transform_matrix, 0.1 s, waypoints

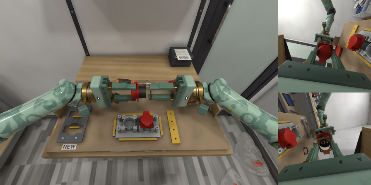R 421 -45 180, -1 100 0, -1 0 100, 39. L 420 21 180, 2 -100 -1, 0 1 -100, 44. Base. Head 0 50. Camera 151 0 501, 64 0 -77, 0 -100 0
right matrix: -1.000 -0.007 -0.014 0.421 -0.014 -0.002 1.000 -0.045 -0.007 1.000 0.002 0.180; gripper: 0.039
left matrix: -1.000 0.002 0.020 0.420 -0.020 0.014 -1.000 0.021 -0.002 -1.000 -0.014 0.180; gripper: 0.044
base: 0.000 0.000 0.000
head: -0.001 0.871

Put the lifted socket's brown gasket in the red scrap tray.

right matrix: -1.000 -0.010 -0.008 0.421 -0.008 0.005 1.000 -0.048 -0.010 1.000 -0.005 0.179
left matrix: -1.000 0.006 0.016 0.419 -0.016 0.021 -1.000 0.023 -0.007 -1.000 -0.021 0.179; gripper: 0.034
base: 0.000 0.000 0.001
